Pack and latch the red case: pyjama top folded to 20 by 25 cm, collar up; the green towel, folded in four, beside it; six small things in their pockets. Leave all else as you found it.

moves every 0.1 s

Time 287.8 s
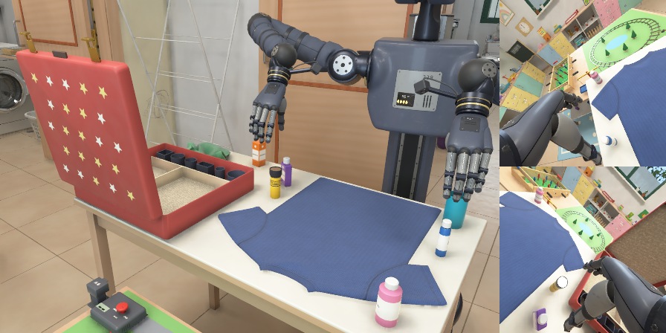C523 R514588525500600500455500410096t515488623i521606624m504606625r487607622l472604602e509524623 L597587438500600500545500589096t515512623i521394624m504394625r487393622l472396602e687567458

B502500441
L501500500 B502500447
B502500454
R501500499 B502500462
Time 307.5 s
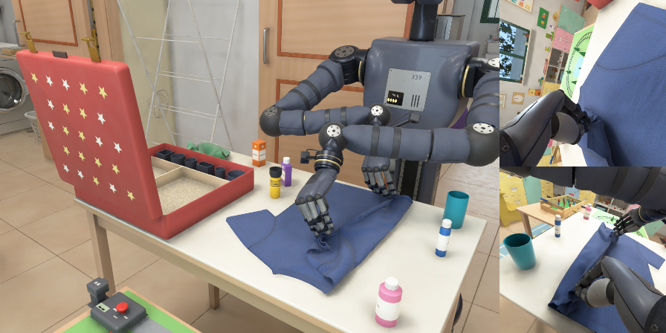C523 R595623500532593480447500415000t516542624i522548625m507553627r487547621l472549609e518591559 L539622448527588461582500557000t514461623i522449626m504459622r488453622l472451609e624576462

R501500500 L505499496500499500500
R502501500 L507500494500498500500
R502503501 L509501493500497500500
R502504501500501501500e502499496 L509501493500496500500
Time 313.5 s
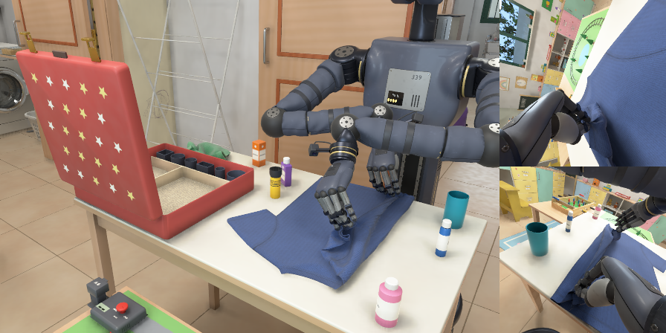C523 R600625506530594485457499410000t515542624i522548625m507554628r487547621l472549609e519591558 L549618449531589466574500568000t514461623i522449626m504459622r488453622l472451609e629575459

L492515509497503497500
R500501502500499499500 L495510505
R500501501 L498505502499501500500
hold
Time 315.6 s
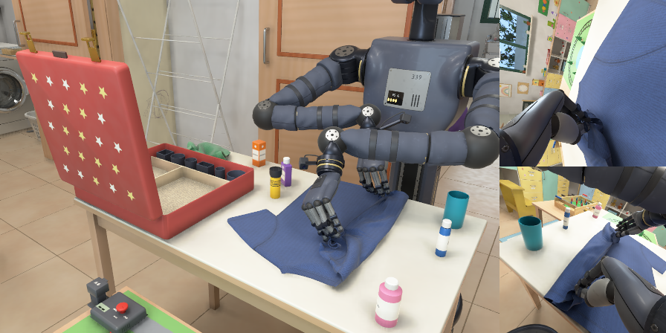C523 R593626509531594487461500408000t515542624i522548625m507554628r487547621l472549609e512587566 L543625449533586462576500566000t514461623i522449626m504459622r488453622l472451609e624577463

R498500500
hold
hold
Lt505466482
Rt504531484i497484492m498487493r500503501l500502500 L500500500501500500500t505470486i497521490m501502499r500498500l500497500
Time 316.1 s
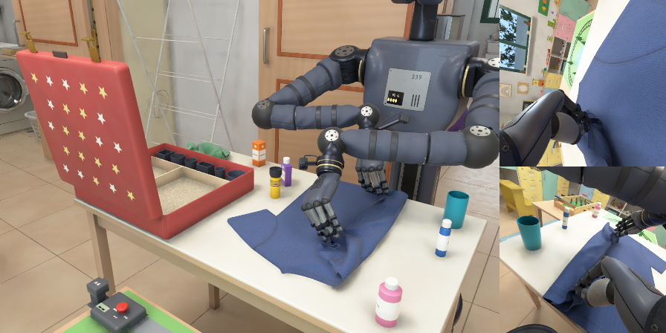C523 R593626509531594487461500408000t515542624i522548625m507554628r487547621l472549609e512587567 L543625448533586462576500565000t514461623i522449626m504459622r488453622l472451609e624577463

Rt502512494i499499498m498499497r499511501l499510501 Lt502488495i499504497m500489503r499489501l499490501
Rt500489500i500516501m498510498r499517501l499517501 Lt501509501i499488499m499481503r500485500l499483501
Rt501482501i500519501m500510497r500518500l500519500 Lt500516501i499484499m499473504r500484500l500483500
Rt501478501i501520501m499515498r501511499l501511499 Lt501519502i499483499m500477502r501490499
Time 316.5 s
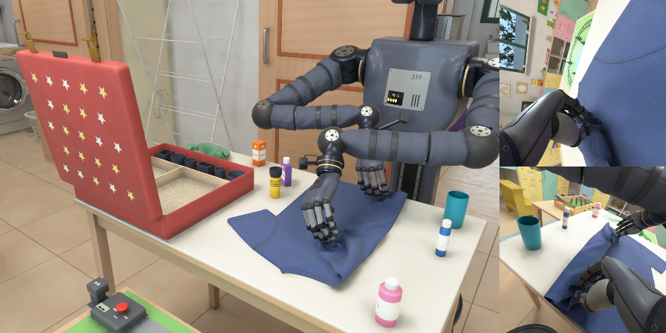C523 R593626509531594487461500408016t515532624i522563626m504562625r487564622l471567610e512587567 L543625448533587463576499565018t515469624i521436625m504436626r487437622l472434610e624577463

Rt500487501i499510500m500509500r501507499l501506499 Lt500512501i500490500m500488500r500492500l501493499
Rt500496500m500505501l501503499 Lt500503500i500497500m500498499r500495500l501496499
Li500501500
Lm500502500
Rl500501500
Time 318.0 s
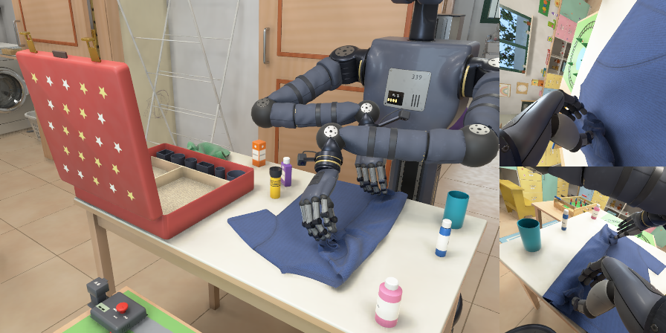C523 R592623509530594487461500408033t515523624i521571625m504571625r488571621l472573609e511585566 L542623449532587463576500565033t515477624i521429625m504429625r487429622l473427609e623576463

R483471506502501505500 L495470505505500505500e501487495
R478471503503502506500 L500471503506500506500
R474474500504503506500 L505475501507500506500
R471477500504503506500 L507479500507500506500
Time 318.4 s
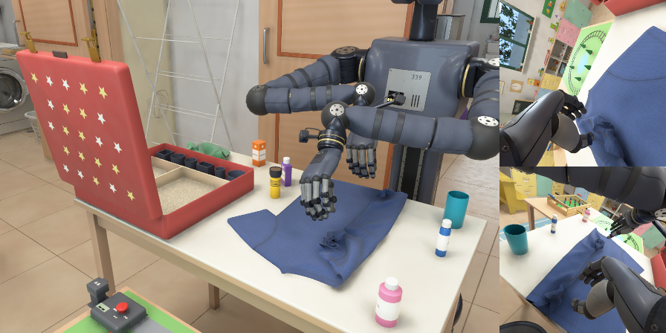C523 R582610511522597490458500409038t515520624i521573625m504573625r488574621l472575609e507574567 L540610451525592471576500565037t515479624i521427625m504427625r487427622l473425609e625571460

R468479501503503507500e488473514 L508481500507500506500
R466481500503503507500e487474518 L509483501507500506500
R466484499503503506500 L510484501507500505500
R465486498502504504500 L512486501506500504500
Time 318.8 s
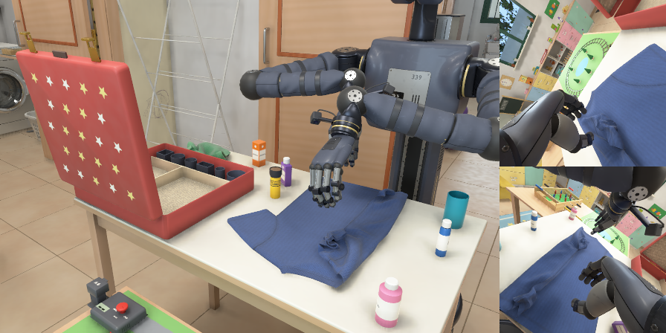C523 R567602511512599494454500411038t515520624i521573625m504573625r488574621l472575609e502564575 L544602452516597481576500565037t515479624i521427625m504427625r487427622l473425609e632570456

R464487498502504503500 L513488501505500504500
R463488498502504503500 L515489501505499504500
R463489497502504503500 L517489500505499504500
R463490496502504503500 L518490500505500504500
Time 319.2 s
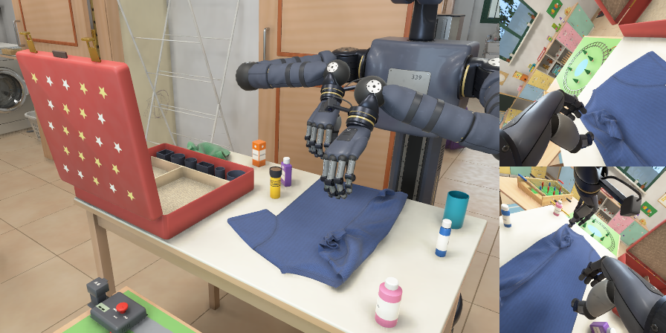C523 R551597510507600496449500414038t515520624i521573625m504573625r488574621l472575609e499559585 L550597453510599488575501566037t515479624i521427625m504427625r487427622l473425609e639571453

R463491496501504503500 L519492500505500503500
R463493496501504503500 L520492500504500503500
R463494496502504503500 L521493500504500504500
R463495495502504503500e499493512 L523495500505500504500
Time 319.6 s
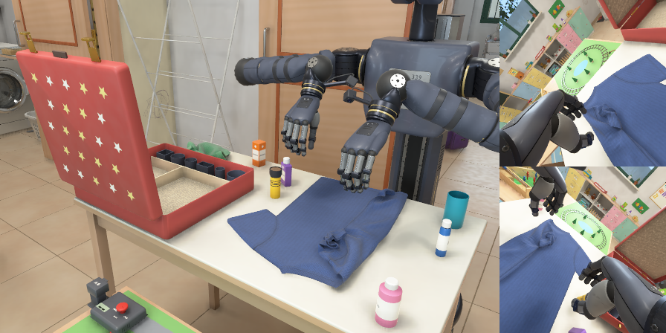C523 R535594508503600498444500417038t515520624i521573625m504573625r488574621l472575609e498557593 L558594453504600494575501566037t515479624i521427625m504427625r487427622l473425609e649572450

R464497494501504503500 L523497500505500503500
R472499495501503502500 L518498500503500502500
R481500498501502501500 L511500500502500501500
R491499499500501501500 L505500500501500501500
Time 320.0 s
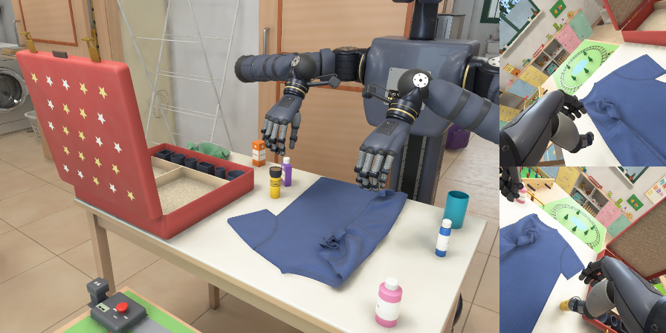C523 R523593506501600500440501420038t515520624i521573625m504573625r488574621l472575609e498556596 L566593453500600499575500566037t515479624i521427625m504427625r487427622l473425609e657573449

hold
R500500500
hold
R499500499
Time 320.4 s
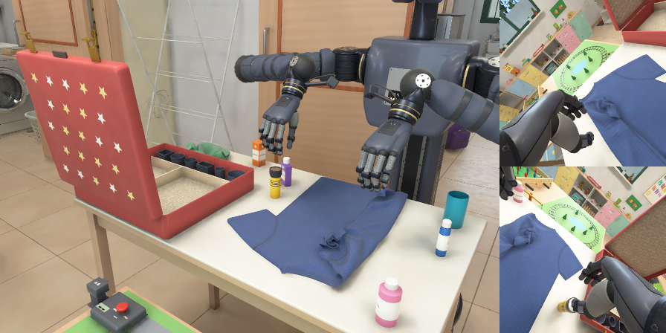C523 R522593506500600500440500420038t515520624i521573625m504573625r488574621l472575609e497556597 L567593453500600500575500566037t515479624i521427625m504427625r487427622l473425609e658574449

R494500498 L498504497499500498500
R487499496500501500500 L496510493497499496500
R479499494500502500500 L494515489495498495500
R475499492500502500500 L493519488493498494500
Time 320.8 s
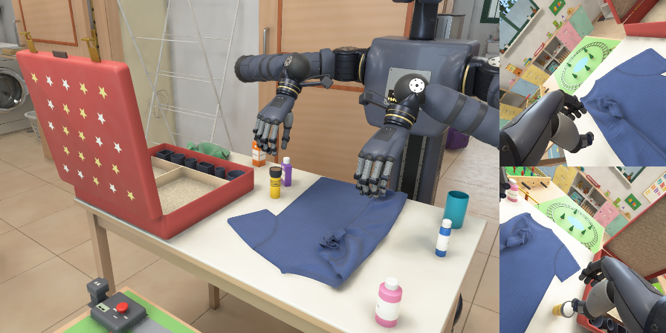C523 R516593504500600500439500421038t515520624i521573625m504573625r488574621l472575609e497556597 L565597450505600496574499567037t515479624i521427625m504427625r487427622l473425609e656574450

R474498492500503500500 L492521488492497493500
R473498492500503500500 L492522489492497493500e485500502
R473498493500502500500e500498499 L492523490492497493500
R473499493500502500500e500497499 L493524491492497492500
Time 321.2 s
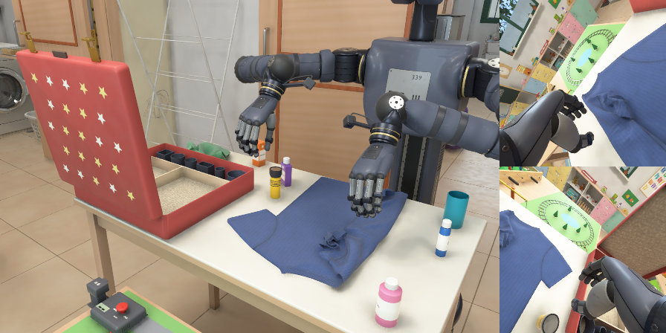C523 R505592501500600501436501423038t515520624i521573625m504573625r488574621l472575609e497556597 L562606445516598485571499570037t515479624i521427625m504427625r487427622l473425609e649575451

R473498494499503501500e500496499 L493525493492497492500
R474500495499503501500e500499500 L493527495492498492500
R476499496500503500500 L493527497493498494500
R478500496500504500500 L492526499495498496500
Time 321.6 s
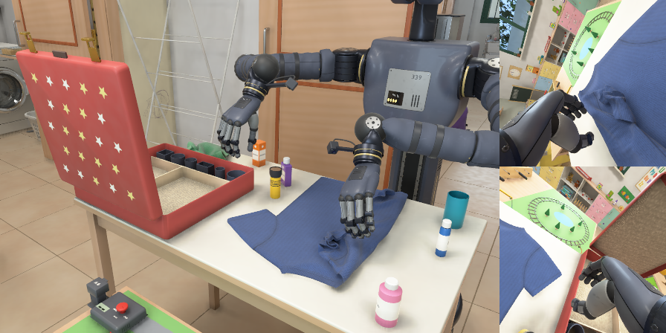C523 R493592498500600500433500426038t515520624i521573625m504573625r488574621l472575609e497555596 L560618442528593475568499573037t515479624i521427625m504427625r487427622l473425609e642577454

R481500497500504500500 L489523503497499497500
R483500499500503500500 L484519508498499498500
R487499501 L481511513498499499500
R492500502 L479505517
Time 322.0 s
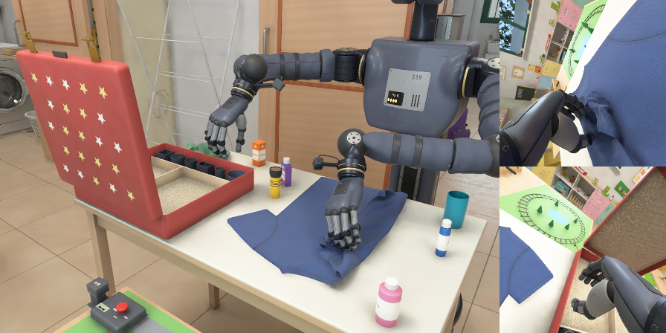C523 R486592498501600500430501429038t515520624i521573625m504573625r488574621l472575609e498555595 L553626445532591472567499574037t515479624i521427625m504427625r487427622l473425609e634581458

R496500501 L478502518
R498500500 L478501517
R499500500 L478500517501500501500
L478499517e480497513
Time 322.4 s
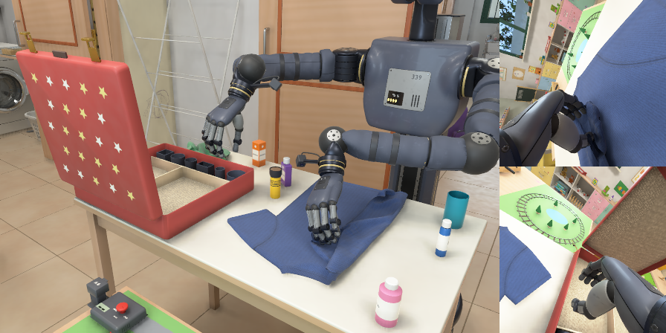C523 R484592498500600500430500429038t515520624i521573625m504573625r488574621l472575609e498555596 L544626453531591472567500574037t515479624i521427625m504427625r487427622l473425609e624581464

L478499517501500502500e480496513
L479499517502500502500e482497513
R500500499500501500500 L484497516504500504500
L489492515505500506500
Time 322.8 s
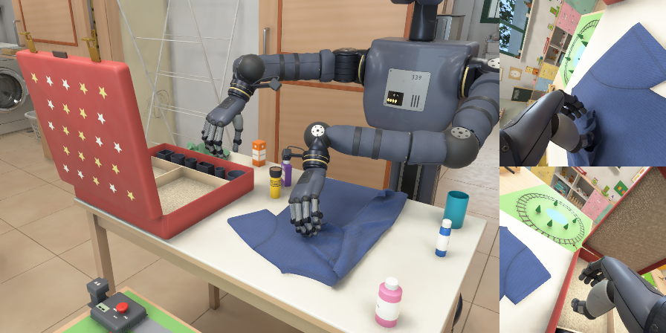C523 R484592498500600500429500429038t515520624i521573625m504573625r488574621l472575609e498556596 L535626460528593476567499574037t515479624i521427625m504427625r487427622l473425609e616580469

R502500497500502501500 L496484513505501506500
R503501496 L503477510505501506500
R503502495500502500500 L507474509505500506500
R503503495 L509475509506500506500
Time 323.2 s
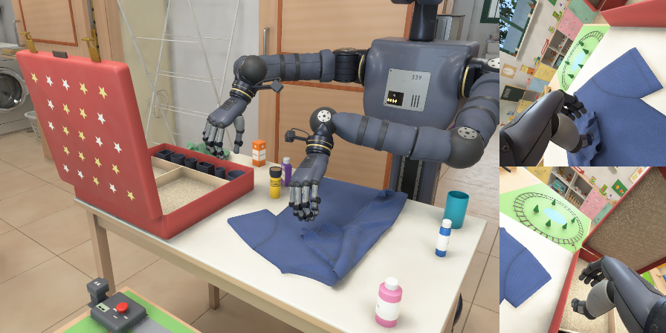C523 R485592496500600500427500431038t515520624i521573625m504573625r488574621l472575609e498556594 L534617465519597482567500574037t515479624i521427625m504427625r487427622l473425609e619579467

R503503495500501500500 L511476511506501505500
R504503495500501500500 L514478511505501505500
R506504494500501500500 L516480511504502504500
R506504494500501500500 L520482509504502504500e517498488
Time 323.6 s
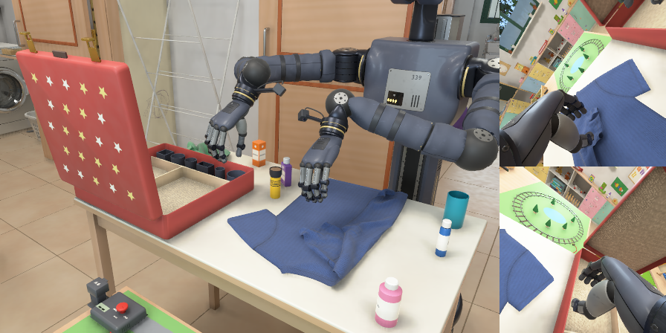C523 R487594494500600500426500432038t515520624i521573625m504573625r488574621l472575609e498556591 L540608470511599489569500573037t515479624i521427625m504427625r487427622l473425609e624579463

R506504493500501500500 L522484508504502504500
R507504493 L523486506504502503500
R507504494500501500500 L524488506504503503500
R507504494 L526489506504503503500
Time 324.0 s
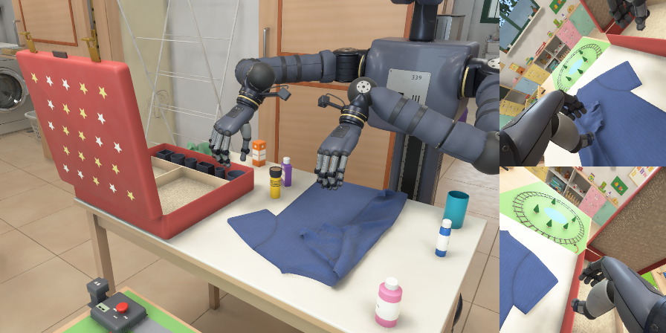C523 R490596491500600500425500433038t515520624i521573625m504573625r488574621l472575609e498557588 L549601473505600495571500570037t515479624i521427625m504427625r487427622l473425609e633580458

R507504494500501500500 L527491505504502503500
R507505494 L526493504504501503500
R506504496 L520495503503501502500
R504502497 L513497502
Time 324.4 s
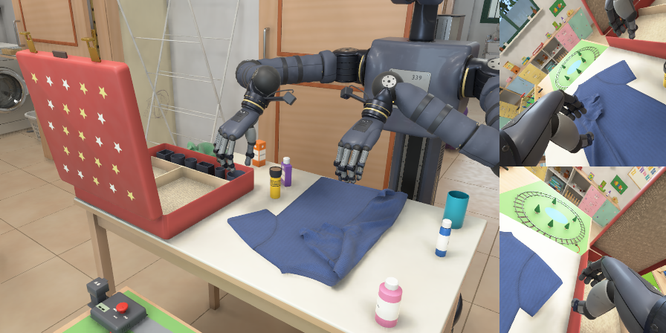C523 R493598489500600500425500434038t515520624i521573625m504573625r488574621l472575609e499558585 L560598475500600500573500568037t515479624i521427625m504427625r487427622l473425609e642582455

R501501499 L506499502
hold
L500500500
hold
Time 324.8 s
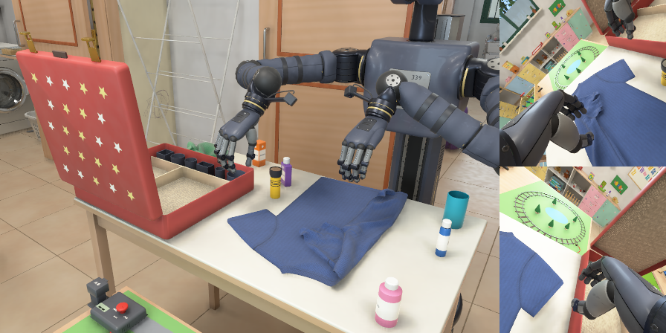C523 R493598488500600500425500434038t515520624i521573625m504573625r488574621l472575609e499558585 L561598476500600500573500568037t515479624i521427625m504427625r487427622l473425609e643582455

R501500500t500501500r500497500l500498500 L500500501t500497500i500503500m500502500r500502500l500502500
R501501499t500508499i500496499m500498499 L499501509t501492499m500503499
R502503498t500503500i500497500m500497500 L498503518t500498500i500502500m500502500e491499503
R503505496t500510498i500494499m500497499 L498505527t501490498i500504499m500503499e489492501
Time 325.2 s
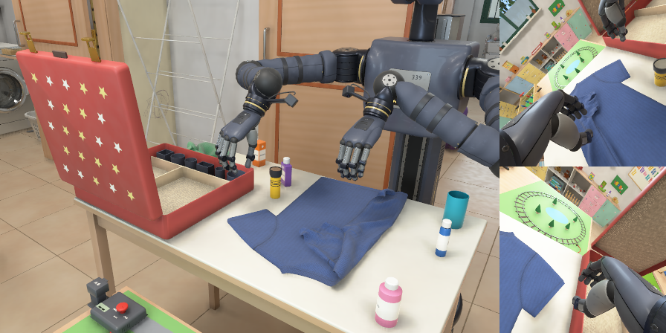C523 R493599488500600500425500434031t515525624i521570625m504571625r488571621l472573609e499559584 L561599481500600500573500568030t515475624i521430625m504430625r487429622l473427609e641582456

R504506496500501500500t500498500i500500501m500499500 L498506533t500502500i500500501m500500501e485484500
R504507496i500501500 L497507535e482482501
R503509496t500495501 L497509536t499505501m500499500e480483503
R502510495 L497510535501501500500e480482504
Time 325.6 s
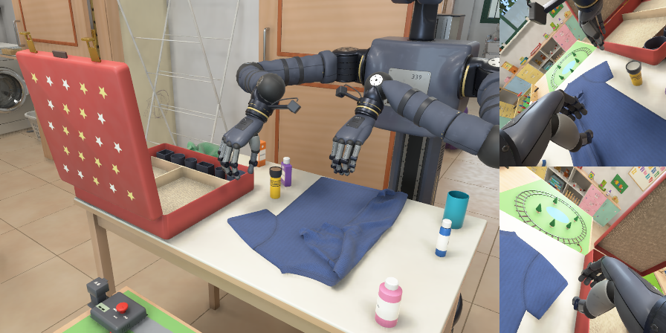C523 R495602486500600500424500435032t515524624i521570625m504571625r488571621l472573609e499560582 L560602495500600500573500568031t515476624i521430626m504430626r487429622l473427609e634575456

R502510496 L497510534e478479506
R503510497 L497510534i500500499e475478509
R503511497 L497511535500500501500e474478511
R502512497 L497512535e473481515
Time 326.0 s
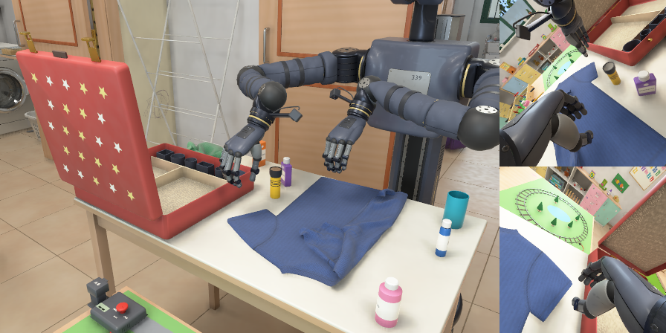C523 R496607485500600500424500435033t515523624i521571625m504571625r488571621l472573609e500562581 L558607509500600500574500568032t515477624i521430625m504430625r487429622l473427609e623566460

R501512497 L497512534500499500500e472489519
R502514497 L498513533e474505522
R502514497 L498514532500499500500e477517524
R501515498 L497516532500498500500
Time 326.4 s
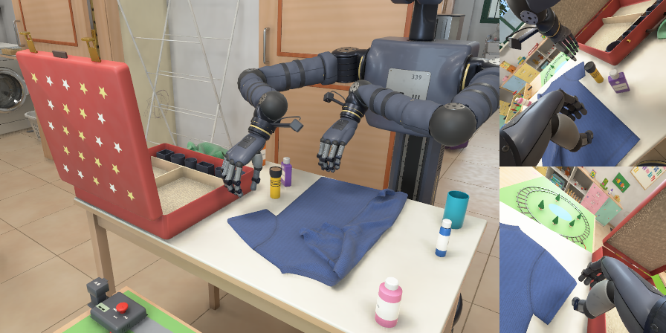C523 R496613483500600500424500435033t515523624i521571625m504571625r488571621l472573609e501565579 L557613526500600500572500569032t515477624i521430625m504430625r487429622l473427609e612566469

R501518499 L497518531
R501522499 L496521528500498500500
R500523499e501507499 L496523524e488521523
R500520500 L497520517501499500500e496527517
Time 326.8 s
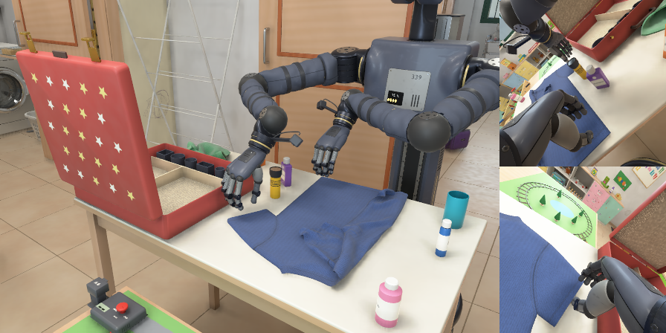C523 R496623483500600500424500435033t515523624i521571625m504571625r488571621l472573609e501568579 L555622537500600500571500571032t515477624i521430625m504430625r487429622l473427609e604574480

R500513499 L499514510501499500500e501526512
R501507500 L500507504e502515506
hold
hold
R500500500 L500500500
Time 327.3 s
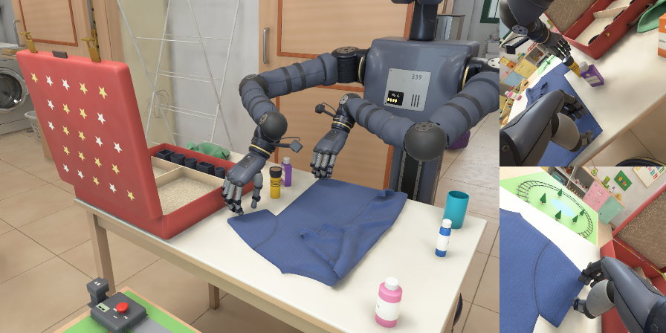C523 R497625483500600500424500435033t515523624i521571625m504571625r488571621l472573609e502569579 L555625539500600500570500572032t515477624i521430625m504430625r487429622l473427609e605581483

R500501500 L500501500
R500504500 L499504499e502506501
R499507500 L499508498e504511501
R499509500 L498509498e505512501
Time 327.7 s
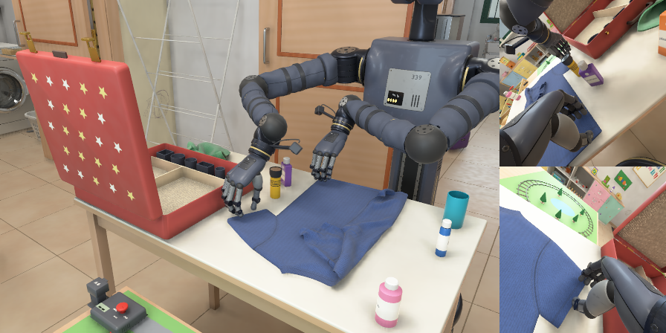C523 R496627483500600500424500435033t515523624i521571625m504571625r488571621l472573609e502570579 L555627539500600500570500571032t515477624i521430625m504430625r487429622l473427609e606583483

R499509500499500500500 L499509498e504510502
L499506499499499500500e503508502
Le501504502
R500500501
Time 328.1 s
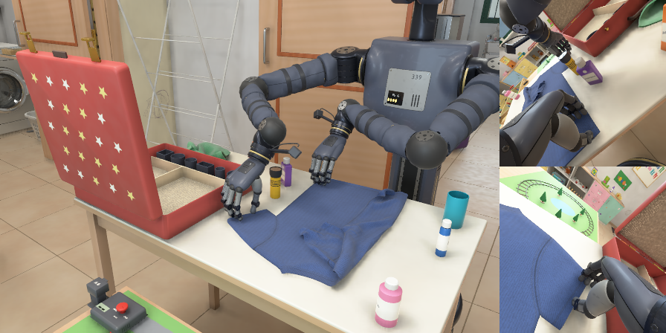C523 R496629483500600499424500435033t515523624i521571625m504571625r488571621l472573609e502571579 L554629538500600500569500572032t515477624i521430625m504430625r487429622l473427609e607587484

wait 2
Lt501501501m500500501
R500501500
R500502500 L500501500
R500503500 L500503500
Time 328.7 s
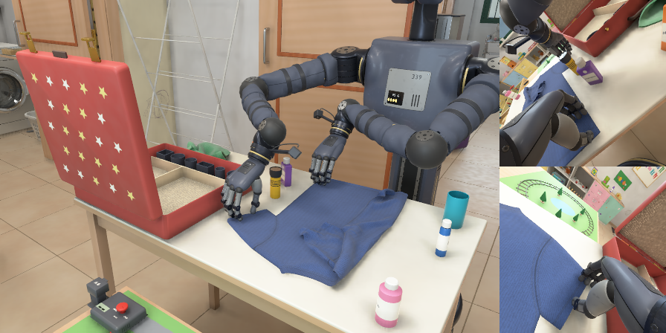C523 R496629483500600499424500435033t515523624i521571625m504571625r488571621l472573609e502571579 L554629538500600500569500572032t515477625i521430625m504430626r487429622l473427609e607587484

R500503500 Lm501499500
hold
R500504500t499500501m499500501 Lt501501500
Lm500499500
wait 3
Rt500507499i500496500m501494500r500496500l500494500 L500503499t501495500i500504500m500504500r500506500l500505500
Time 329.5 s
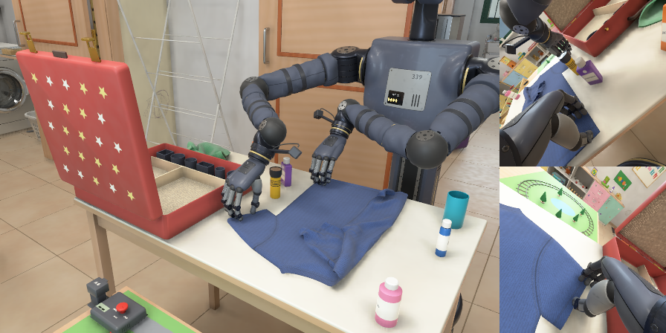C523 R496629483500600499424500435032t515523625i521570625m503570625r488571621l472573609e502571579 L554629538500600500569500572032t515476624i521430625m504430625r487429622l473427609e607587484

R499504500 L499503499t500495500
Rr500496500 L499503498i500504500m500505500r500506500l500505500
R498504499t501505500i500496500m500495500r500496500l500495500 L498504498t500495500i500504500m500505500r500506500l500505500
Ri500496500m500495500r500496500l500495500 L498503497t501495500i500504500m500505500r500506500l500505500
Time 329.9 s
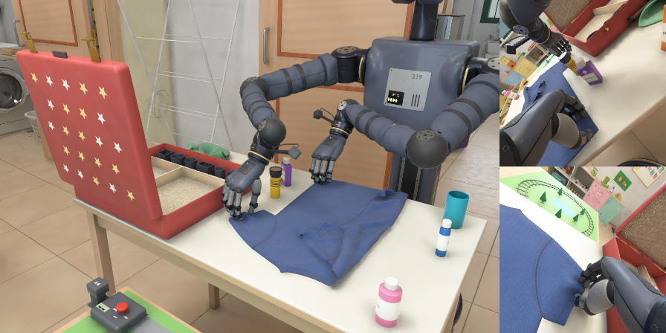C523 R496629483500600499424500435020t515530624i521565625m504563625r488566621l472566609e502571579 L554629538500600500569500572023t514473625i521435625m504435625r487437622l472434609e607587484

R499505500t500503500i500496500m500495500r500496500l500495500 L498503497500500500500t501494500i500504500m500505500r500506500l500505500
R499505500t500505500i500496500m500495500r500496500l501495500 Lt501494500i500504500m500505500r500506500l500504500
R498505499i500496500m500495500r500496500l501495500 L498503497t501494500i500504500m500505500r500506500l500504500
Rt500505500i500496500m500495500r500496500l500495500 Lt501494500i500504500m500505500r500506500l500504500
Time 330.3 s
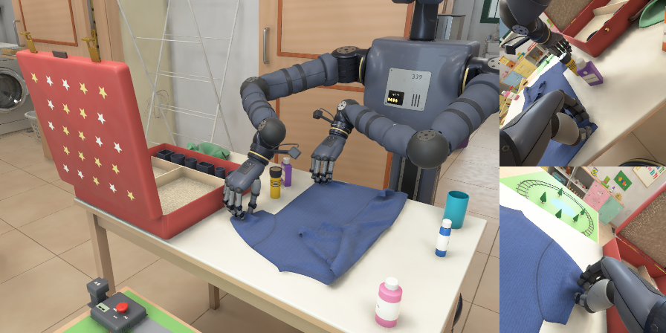C523 R496629482500600499424500435011t515532625i521560625m504557625r488561621l473560609e502572579 L553629537500600500570500572012t515467625i521440625m504440625r487444622l472439609e607586483

Rt500506500i500496500m500495500r500496500l500495500 L498503497t501493499i500504500m500505500r500506499l500504500
R498504500t500506499i500496500m500495500r500496500l500495500 L498504497t500493499i500504500m500505500r500506499l500504500
R498505500t501507499i500496500m500495500r500496500l500495500 Lt500493499i500505500m500505500r500506500l500504500
Rt500507499i500496500m500495500r500496500l500495500 Li500505500m500505500l500504500
